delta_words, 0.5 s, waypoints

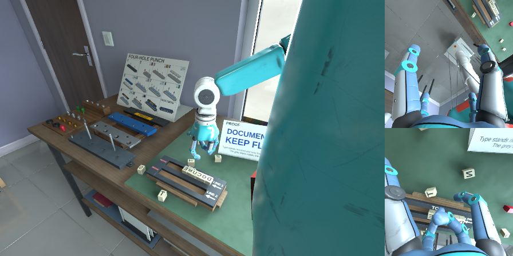R 38 382 448, 0 100 0, 50 0 -87, 73, tips 0 -104 101, 21 0 123, 0 -17 79, -21 0 124. L -202 -12 104, 0 100 0, 50 0 87, 126, tips 0 73 123, 73 0 123, 0 -73 123, -73 0 123. Base. Head -60 32. Camera 466, 0 53 85, 100 0 0

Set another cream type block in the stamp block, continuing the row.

R right 55 down 11 away 37 cw 28 close 1t500499500i500500500m500500500r500500500 L right 0 B500500500
